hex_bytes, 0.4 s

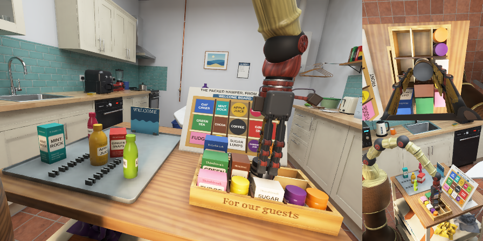R 228 186 413, 0 100 -1, -22 -1 -98, 60. Base. Camera 288, 1 22 97, 100 -7 0

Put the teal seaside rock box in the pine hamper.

7F980880B800800800793800800800
